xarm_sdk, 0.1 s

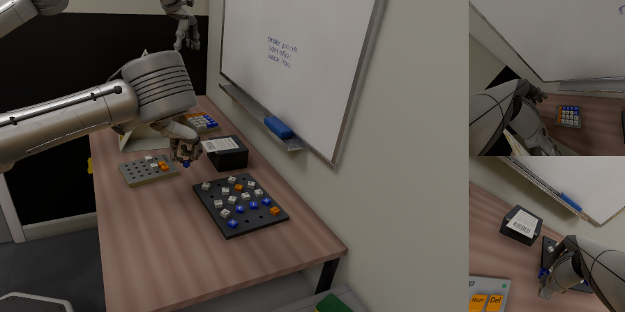R 648 -86 845, 2 -2 -100, 87 -48 3, 5, tips 17 36 123, 19 66 124, 7 47 72, -10 45 63. L 799 162 1113, 0 0 -100, -87 -49 0, 104, tips 9 10 133, 25 -112 135, 6 -113 135, -11 -113 131. Base. Camera 214 -817 1379, 56 65 -51, 79 -61 8
right.set_servo_cartesian([648.3, -86.4, 844.6, 178.4, 0.1, 61.0])
right.set_gripper_position(38)
right.move_thumb(17.2, 35.9, 122.7)
right.move_index(18.8, 66.3, 123.9)
right.move_middle(7.3, 47.3, 71.6)
right.move_ring(-10.5, 44.7, 63.4)
left.set_servo_cartesian([799.0, 161.8, 1113.4, 180.0, 0.1, -60.3])
left.set_gripper_position(850)
left.move_thumb(8.8, 9.9, 133.1)
left.move_index(24.9, -112.5, 134.8)
left.move_middle(6.5, -112.6, 135.3)
left.move_ring(-11.4, -113.3, 131.3)
base.move(0.0, 0.0, 0.0)

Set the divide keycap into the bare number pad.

right.set_servo_cartesian([610.8, -41.3, 835.5, 178.7, -0.4, 72.6])
right.set_gripper_position(5)
right.move_thumb(17.2, 40.5, 121.1)
right.move_index(19.3, 62.4, 122.3)
right.move_middle(7.3, 47.3, 71.9)
right.move_ring(-10.4, 44.7, 63.4)
left.set_servo_cartesian([798.9, 161.9, 1113.6, 180.0, 0.1, -60.3])
base.move(0.0, -0.1, 0.0)
